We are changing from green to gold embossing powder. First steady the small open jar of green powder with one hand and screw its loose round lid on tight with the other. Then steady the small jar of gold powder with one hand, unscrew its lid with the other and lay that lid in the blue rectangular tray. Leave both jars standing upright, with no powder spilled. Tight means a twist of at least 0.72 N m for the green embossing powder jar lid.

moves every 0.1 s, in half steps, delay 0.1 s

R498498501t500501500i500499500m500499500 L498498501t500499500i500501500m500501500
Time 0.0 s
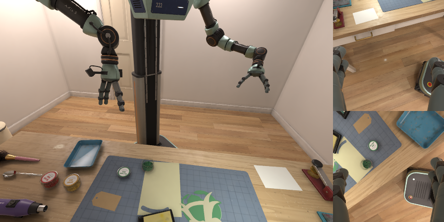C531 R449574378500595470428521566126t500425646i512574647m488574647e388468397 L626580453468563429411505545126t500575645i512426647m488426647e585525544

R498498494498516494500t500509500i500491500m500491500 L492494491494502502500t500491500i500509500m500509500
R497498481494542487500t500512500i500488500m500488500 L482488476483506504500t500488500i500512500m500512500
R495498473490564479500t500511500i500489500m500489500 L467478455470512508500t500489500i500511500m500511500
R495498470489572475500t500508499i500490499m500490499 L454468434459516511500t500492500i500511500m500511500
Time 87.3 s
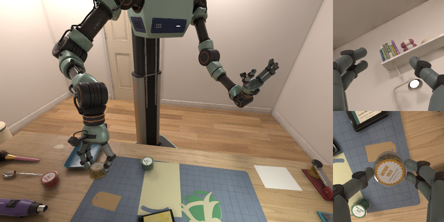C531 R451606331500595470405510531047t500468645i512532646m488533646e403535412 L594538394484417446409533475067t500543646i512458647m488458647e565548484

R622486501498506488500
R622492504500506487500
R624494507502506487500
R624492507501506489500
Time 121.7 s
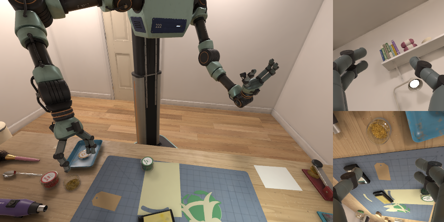C531 R428609340522594474528520594084t500449645i512550646m488550646e385498405 L594538394485417446409533474067t500543645i512458646m488459646e564548484

done
